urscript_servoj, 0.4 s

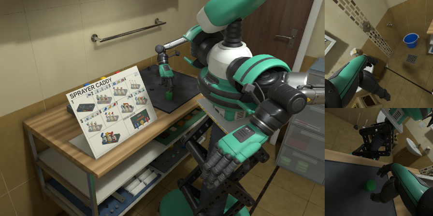R joints 87 138 -112 114 117 -83 -124, 67 -475 84, -2 0 -100, -1 100 0, 61, tips 15 9 125, 24 85 126, 6 85 125, -10 40 66, -21 39 60. L joints 75 132 -56 132 109 -59 6, 301 438 335, -1 0 -100, -100 0 1, 96, tips 15 12 123, 21 -106 124, 4 -106 125, -12 -107 122, -28 -104 102. Torso joints 296. Base. Camera 635 823 797, -33 -79 -52, -93 36 4
servoj([1.5203, 2.4141, -1.9609, 1.9938, 2.0346, -1.4422, -2.1685]) # right
rq_move(94) # right
set_thumb([0.015, 0.009, 0.125]) # right
set_index([0.024, 0.085, 0.126]) # right
set_middle([0.006, 0.085, 0.125]) # right
set_ring([-0.010, 0.040, 0.066]) # right
set_little([-0.021, 0.039, 0.060]) # right
servoj([1.3038, 2.2987, -0.9783, 2.3066, 1.8975, -1.0224, 0.1047]) # left
rq_move(0) # left
set_thumb([0.015, 0.012, 0.123]) # left
set_index([0.021, -0.106, 0.124]) # left
set_middle([0.004, -0.106, 0.125]) # left
set_ring([-0.012, -0.107, 0.122]) # left
set_little([-0.028, -0.104, 0.102]) # left
set_torso([0.296])
set_base([0.000, 0.000, 0.0000])

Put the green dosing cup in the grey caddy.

servoj([1.5268, 2.3995, -1.9905, 1.9730, 2.0316, -1.4274, -2.1822]) # right
rq_move(114) # right
set_thumb([0.015, 0.013, 0.125]) # right
set_index([0.024, 0.081, 0.126]) # right
set_middle([0.006, 0.080, 0.125]) # right
servoj([1.3034, 2.2981, -0.9769, 2.3071, 1.8970, -1.0229, 0.1061]) # left
set_base([0.000, 0.000, 0.0001])
